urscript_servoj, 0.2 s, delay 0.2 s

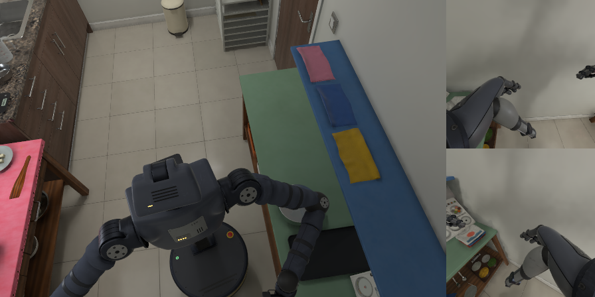R joints 25 60 -46 123 43 -39 74, 477 -144 1104, 3 65 -76, 100 -4 0, 95, tips 15 -9 124, 21 101 126, 4 102 126, -13 102 122, -27 100 104. L joints 31 55 -51 120 46 -42 69, 487 109 1103, -2 -64 -77, -100 4 0, 96, tips 15 8 124, 21 -103 125, 4 -102 125, -13 -103 122, -28 -102 104. Torso joints 903. Base. Camera 445 54 2378, -48 15 -86, 39 92 -6
servoj([0.4363, 1.0548, -0.8067, 2.1410, 0.7569, -0.6888, 1.2868]) # right
rq_move(2) # right
set_thumb([0.015, -0.009, 0.124]) # right
set_index([0.021, 0.101, 0.126]) # right
set_middle([0.004, 0.102, 0.126]) # right
set_ring([-0.013, 0.102, 0.122]) # right
set_little([-0.027, 0.100, 0.104]) # right
servoj([0.5431, 0.9534, -0.8851, 2.0881, 0.7964, -0.7381, 1.2105]) # left
rq_move(1) # left
set_thumb([0.015, 0.008, 0.124]) # left
set_index([0.021, -0.103, 0.125]) # left
set_middle([0.004, -0.102, 0.125]) # left
set_ring([-0.013, -0.103, 0.122]) # left
set_little([-0.028, -0.102, 0.104]) # left
set_torso([0.903])
set_base([0.000, 0.000, 0.0000])

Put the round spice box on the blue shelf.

servoj([0.4403, 1.0559, -0.8099, 2.1415, 0.7652, -0.6868, 1.2783]) # right
set_index([0.021, 0.102, 0.126]) # right
set_middle([0.004, 0.103, 0.126]) # right
set_little([-0.028, 0.102, 0.104]) # right
servoj([0.5401, 0.9582, -0.8836, 2.0919, 0.7962, -0.7356, 1.2115]) # left
rq_move(0) # left
set_thumb([0.015, 0.009, 0.125]) # left
set_little([-0.028, -0.101, 0.104]) # left
set_base([0.008, 0.001, 0.2090])
